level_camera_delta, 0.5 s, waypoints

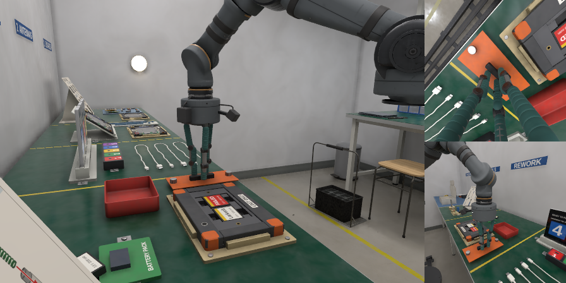R -29 257 760, 0 100 0, 36 0 -93, 22. Base. Camera 286, 0 22 98, 100 0 0

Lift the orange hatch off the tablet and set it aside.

R500510499500500500488 B500500500
